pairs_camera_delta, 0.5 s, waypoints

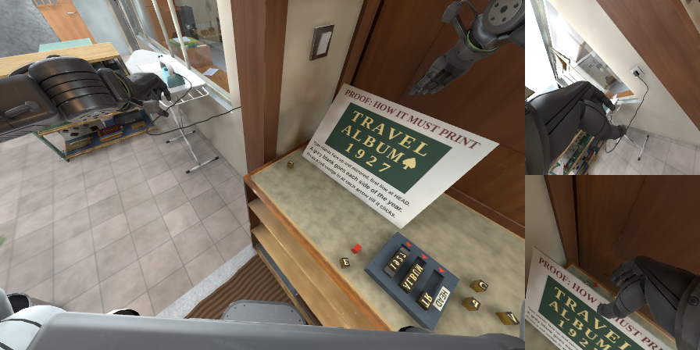R 416 -234 475, -36 52 78, 68 -43 60, 44, tips 12 11 105, 17 68 105, 3 67 105, -11 68 102, -23 70 91. L -244 -178 444, 3 21 98, -4 98 -21, 20, tips 12 -17 105, 12 -61 106, 5 -37 62, -8 -34 55, -18 -33 50. Base. Camera 539, 0 -65 -76

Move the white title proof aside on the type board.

R: position x=+20 y=+3 z=+15 rotation rx=-0.4 ry=+4.2 rz=+7.3 grip=-1 thumb thumb_x=+0 thumb_y=+1 thumb_z=+0 middle middle_x=+0 middle_y=+0 middle_z=+0 ring ring_x=+0 ring_y=+0 ring_z=+0 little little_x=+0 little_y=+0 little_z=+0 | L: position x=+0 y=+0 z=+0 grip=-1 thumb thumb_x=+0 thumb_y=+0 thumb_z=+0 index index_x=+0 index_y=+0 index_z=+0 middle middle_x=+0 middle_y=+0 middle_z=+0 ring ring_x=+0 ring_y=+0 ring_z=-1 little little_x=+0 little_y=+0 little_z=+0 | base forward=+0 left=+0 turn_left=+0.0
